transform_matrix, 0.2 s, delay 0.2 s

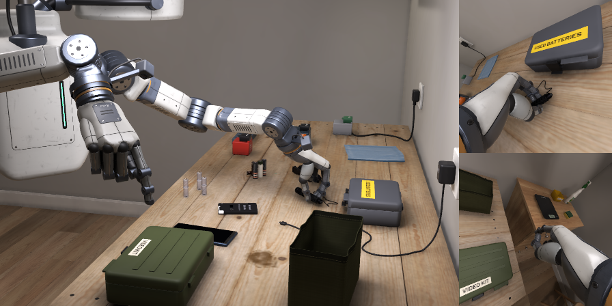R 527 19 216, -1 2 -100, 100 2 -1, 0, tips 33 78 95, 29 110 121, 5 40 64, -10 38 59, -22 37 55. L 294 609 19, -1 0 -100, -11 -99 0, 11, tips 15 -31 124, 23 -57 125, 6 -58 125, -10 -42 56, -22 -42 51. Camera 1313 -270 504, -82 50 -27, 52 85 0
right matrix: -0.020 1.000 -0.012 0.527 1.000 0.020 0.021 0.019 0.021 -0.012 -1.000 0.216; gripper: 0.000; thumb: 0.033 0.078 0.095; index: 0.029 0.110 0.121; middle: 0.005 0.040 0.064; ring: -0.010 0.038 0.059; little: -0.022 0.037 0.055
left matrix: 0.994 -0.112 -0.011 0.294 -0.112 -0.994 -0.001 0.609 -0.011 0.002 -1.000 0.019; gripper: 0.011; thumb: 0.015 -0.031 0.124; index: 0.023 -0.057 0.125; middle: 0.006 -0.058 0.125; ring: -0.010 -0.042 0.056; little: -0.022 -0.042 0.051

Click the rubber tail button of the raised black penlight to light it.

right matrix: -0.134 0.982 -0.132 0.495 0.968 0.158 0.194 0.067 0.211 -0.102 -0.972 0.237; ring: -0.010 0.037 0.059; little: -0.022 0.037 0.054
left matrix: 0.987 -0.162 0.010 0.299 -0.161 -0.986 -0.033 0.595 0.015 0.031 -0.999 0.089; gripper: 0.001; thumb: 0.017 -0.057 0.114; index: 0.021 -0.046 0.120; middle: 0.005 -0.047 0.120; ring: -0.011 -0.042 0.056; little: -0.021 -0.042 0.051
